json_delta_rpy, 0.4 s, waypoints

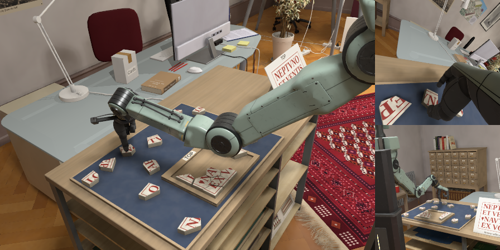R 789 -194 68, 0 0 -100, 50 -86 0, 37, tips 19 18 148, 19 95 150, 8 52 90, -13 48 80. Base. Camera 239 681 777, 27 -79 -55, -96 -29 -5

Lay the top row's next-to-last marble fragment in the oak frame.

{"arm": {"position": {"x": -1.3, "y": 0.5, "z": -18.6}, "thumb": {"thumb_x": 0.1, "thumb_y": 0.9, "thumb_z": 0.0}, "index": {"index_x": 0.0, "index_y": -0.9, "index_z": 0.0}, "middle": {"middle_x": 0.0, "middle_y": 0.4, "middle_z": -0.1}, "ring": {"ring_x": 0.0, "ring_y": 0.0, "ring_z": 0.1}}, "base": {"forward": -0.1, "left": 0.0, "turn_left": 0.0}}
